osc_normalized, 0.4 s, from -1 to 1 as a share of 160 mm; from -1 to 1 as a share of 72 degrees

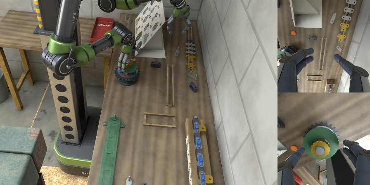R 222 3 946, 1 0 -100, -36 -93 0, 100, tips 0 -59 146, 12 58 147, -12 58 146. L 463 160 1082, 0 0 -100, 100 6 0, 52, tips 0 35 145, 12 -34 146, -12 -34 146. Base. Camera 341 -1113 1894, -2 69 -72, 99 12 8

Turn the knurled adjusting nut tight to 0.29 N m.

[0.152, -0.257, -0.015, -0.003, 0.004, 0.180, -0.59, 0.000, 0.000, 0.000, 0.000, 0.000, 0.000, 0.000, 0.000, 0.000, -0.002, 0.001, 0.001, 0.000, 0.000, 0.000, 0.17, 0.000, 0.000, 0.000, 0.000, 0.000, 0.000, 0.000, 0.000, 0.000, 0.000, 0.000, 0.000]
